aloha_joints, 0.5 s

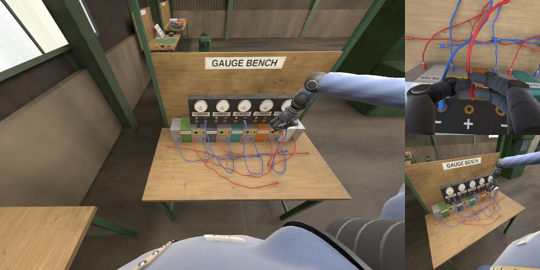R joints 104 73 -118 101 -67 -4 33, 713 -620 235, 17 -2 -99, 12 99 0, 1, tips 0 -15 159, 15 4 160, -15 14 160. Torso joints 917. Base. Camera 135 -21 882, 67 -9 -73, -14 -99 -1
[1.816, 1.273, -2.058, 1.754, -1.163, -0.075, 0.579, 0.01, 0.000, -0.015, 0.159, 0.015, 0.004, 0.160, -0.015, 0.014, 0.160, 0.917, 0.000, 0.000, 0.000]

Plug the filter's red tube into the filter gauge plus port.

[1.804, 1.257, -2.052, 1.723, -1.155, -0.081, 0.587, 0.00, 0.000, -0.003, 0.152, 0.015, -0.005, 0.154, -0.015, 0.004, 0.155, 0.917, 0.000, 0.000, 0.001]
